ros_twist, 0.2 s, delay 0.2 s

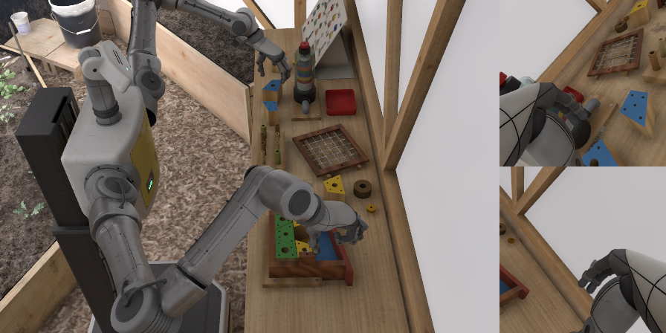R 612 -382 343, 0 0 -100, 94 34 0, 66, tips 12 10 134, 25 92 135, 7 92 135, -11 43 71. L 477 569 129, 2 1 -100, -90 43 -1, 71, tips 11 -7 134, 26 -95 136, 7 -95 136, -11 -43 71. Base. Camera 517 -1117 1268, -7 73 -69, 100 3 -7

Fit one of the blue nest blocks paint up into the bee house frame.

right_twist: {linear: {x: 0.000, y: 0.000, z: 0.000}, angular: {x: 0.00, y: 0.00, z: 0.00}}
right_gripper: {position: 0.066}
right_thumb: {thumb_x: 0.000, thumb_y: 0.000, thumb_z: 0.000}
right_index: {index_x: 0.000, index_y: 0.000, index_z: 0.000}
right_middle: {middle_x: 0.000, middle_y: 0.000, middle_z: 0.000}
right_ring: {ring_x: 0.000, ring_y: 0.000, ring_z: 0.000}
left_twist: {linear: {x: -0.002, y: 0.008, z: -0.008}, angular: {x: 0.00, y: 0.00, z: 0.00}}
left_gripper: {position: 0.071}
left_thumb: {thumb_x: 0.000, thumb_y: 0.000, thumb_z: 0.000}
left_index: {index_x: 0.000, index_y: 0.000, index_z: 0.000}
left_middle: {middle_x: 0.000, middle_y: 0.000, middle_z: 0.000}
left_ring: {ring_x: 0.000, ring_y: 0.000, ring_z: 0.000}
cmd_vel: {linear: {x: 0.000, y: 0.000}, angular: {z: 0.00}}
